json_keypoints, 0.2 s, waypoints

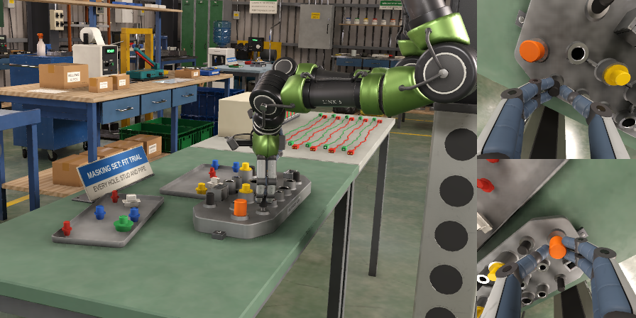R 405 -160 82, -4 -2 -100, -42 -91 4, 17, tips 0 -17 145, 12 16 146, -12 17 146. L 271 166 74, -3 6 -100, 50 -86 -7, 8, tips 0 12 145, 12 -12 146, -12 -13 147. Base. Camera -223 1313 430, 43 -88 -22, -90 -44 3
{"right": {"points": [409.3, -157.4, 202.0, 412.6, -143.7, 81.4, 397.2, -177.1, 82.8], "thumb": [0.0, -17.4, 144.8], "index": [11.5, 16.4, 146.0], "middle": [-11.5, 16.7, 146.2]}, "left": {"points": [274.6, 158.3, 193.4, 277.5, 153.7, 72.7, 263.6, 177.6, 74.6], "thumb": [0.0, 12.0, 145.3], "index": [11.5, -12.4, 146.3], "middle": [-11.5, -13.2, 146.5]}, "base": [0.0, 0.0, 0.000]}

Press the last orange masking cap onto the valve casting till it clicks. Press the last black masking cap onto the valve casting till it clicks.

{"right": {"points": [409.8, -157.4, 192.1, 410.2, -149.8, 71.8, 400.5, -170.8, 72.7], "thumb": [0.0, -16.9, 144.8], "index": [11.5, 16.5, 146.0], "middle": [-11.5, 16.2, 146.2]}, "left": {"points": [274.7, 158.1, 185.7, 277.4, 154.0, 65.1, 264.2, 176.7, 66.9]}, "base": [-0.1, 0.0, 0.000]}
